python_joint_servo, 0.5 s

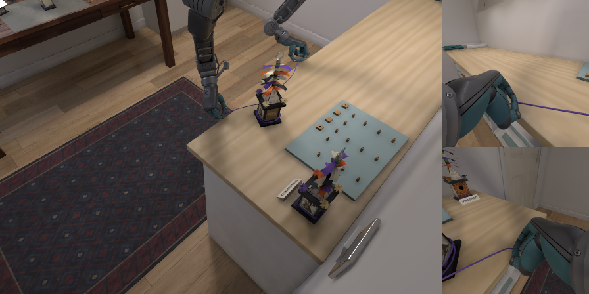R joints -1 38 -113 61 -42 -74 -137, 56 -369 807, 49 27 -83, 40 -92 -6, 0, tips 18 39 106, 20 49 107, 7 45 63, -11 43 56. L joints -5 8 -114 44 -37 -92 -156, 57 147 815, 57 -18 -80, -49 -86 -16, 0, tips 17 -39 105, 20 -48 107, 7 -45 63, -10 -43 56. Torso joints 686. Base. Camera 608 -936 1612, -44 44 -79, 70 72 1
right.servo_j([-0.010, 0.659, -1.971, 1.072, -0.737, -1.294, -2.398])
right.gripper.move(0.000)
right.move_thumb(0.018, 0.039, 0.106)
right.move_index(0.020, 0.049, 0.107)
right.move_middle(0.007, 0.045, 0.063)
right.move_ring(-0.011, 0.043, 0.056)
left.servo_j([-0.083, 0.133, -1.993, 0.767, -0.641, -1.612, -2.715])
left.gripper.move(0.000)
left.move_thumb(0.017, -0.039, 0.105)
left.move_index(0.020, -0.048, 0.107)
left.move_middle(0.007, -0.045, 0.063)
left.move_ring(-0.010, -0.043, 0.056)
torso.move(0.686)
base.move(0.000, 0.000, 0.000)

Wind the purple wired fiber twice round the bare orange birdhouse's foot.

right.servo_j([0.076, 0.737, -2.079, 1.099, -0.904, -1.266, -2.536])
right.move_thumb(0.019, 0.047, 0.102)
right.move_index(0.022, 0.041, 0.101)
left.servo_j([-0.087, 0.124, -1.993, 0.739, -0.652, -1.613, -2.687])
left.move_thumb(0.018, -0.047, 0.101)
left.move_index(0.021, -0.041, 0.102)
